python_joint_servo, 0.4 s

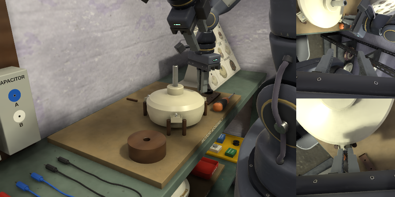R joints 14 25 19 120 -41 46 -26, 384 -213 108, 0 0 -100, 87 -49 0, 8. L joints -25 9 6 116 25 45 14, 330 -42 303, 1 -67 -74, 0 -74 67, 50. Torso joints 543. Base. Camera 60 577 405, 53 -77 -37, -83 -56 -3
right.servo_j([0.246, 0.436, 0.331, 2.087, -0.713, 0.801, -0.450])
right.gripper.move(0.008)
left.servo_j([-0.434, 0.164, 0.105, 2.028, 0.437, 0.793, 0.251])
left.gripper.move(0.050)
torso.move(0.543)
base.move(0.000, 0.000, 0.000)

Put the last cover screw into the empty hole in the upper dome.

right.servo_j([0.242, 0.463, 0.312, 2.096, -0.744, 0.767, -0.424])
right.gripper.move(0.000)
